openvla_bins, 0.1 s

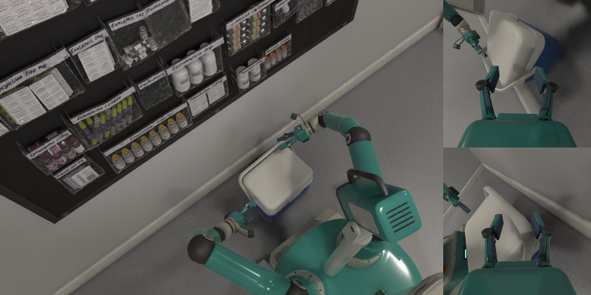R 279 -18 1808, -83 47 31, 2 -53 85, 56. L 129 275 1674, 66 -34 67, -9 85 52, 69. Camera 1893, -11 -45 -89

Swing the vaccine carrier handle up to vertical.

132 131 122 137 122 119 138 128 128 128 128 128 128 182
